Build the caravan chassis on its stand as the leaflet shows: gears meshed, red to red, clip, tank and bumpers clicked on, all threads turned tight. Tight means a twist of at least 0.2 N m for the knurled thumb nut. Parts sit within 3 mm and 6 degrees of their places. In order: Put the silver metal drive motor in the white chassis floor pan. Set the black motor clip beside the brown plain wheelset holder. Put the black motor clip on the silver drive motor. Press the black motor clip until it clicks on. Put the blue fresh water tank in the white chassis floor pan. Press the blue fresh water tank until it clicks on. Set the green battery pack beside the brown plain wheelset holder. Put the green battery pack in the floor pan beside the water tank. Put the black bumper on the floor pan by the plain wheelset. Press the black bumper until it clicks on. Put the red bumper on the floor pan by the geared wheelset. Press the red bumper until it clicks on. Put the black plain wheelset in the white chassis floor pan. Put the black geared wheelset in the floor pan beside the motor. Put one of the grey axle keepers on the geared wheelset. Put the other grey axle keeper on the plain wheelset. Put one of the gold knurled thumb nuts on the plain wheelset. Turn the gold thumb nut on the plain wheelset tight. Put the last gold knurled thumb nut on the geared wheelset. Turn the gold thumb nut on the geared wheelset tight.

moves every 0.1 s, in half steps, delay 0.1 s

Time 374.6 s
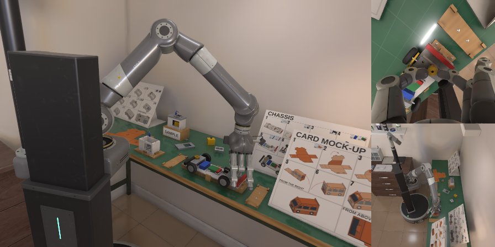C519 R559617454499600500503500400018t500477659i530610669m500518661r470606671e480492473

Rm500479487r500497501
R498500501500506500500t500514492i500502498m500478486r500496502
R498500501500546500500e498504511
R496500501498580501500i500504497m500476486r500496502
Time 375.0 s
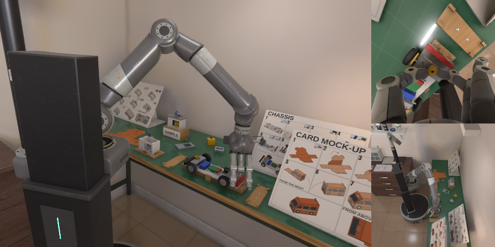C519 R559617454499600501487500401018t500478659i530605672m500518661r470602673e480492474

R498500501498558501500
Rt500515491i500504497m500475484r500497502
hold
Rt500516490i500504497m500474483r500497501
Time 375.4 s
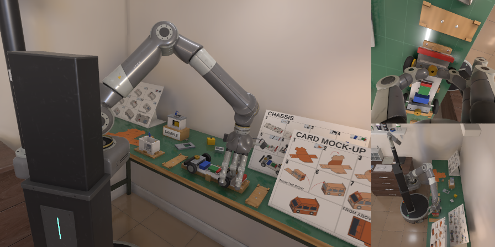C519 R559617454499600500462500407017t500477659i530604673m500518661r470599675e480493477

R498500501500506500500
R498500501500546500500i500504497r500497501
R496500501498580501500
R499500503498558501500
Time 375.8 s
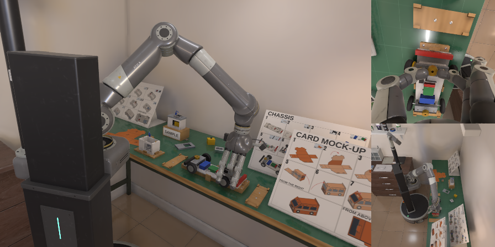C519 R558617454499600500435500424017t500478659i530602674m500518661r470595676e480495481

R499500503500520500500
hold
hold
R498500501498546501500
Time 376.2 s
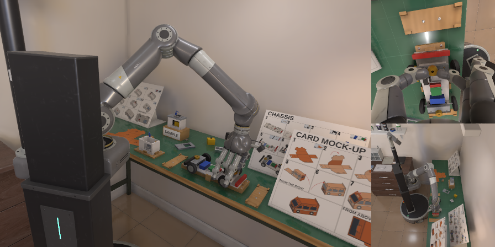C519 R558617455499600501428500431017t500478659i530602674m500518661r470595676e479496482

R496500501498584501500
R499500503498560501500
R499500503500520500500
hold
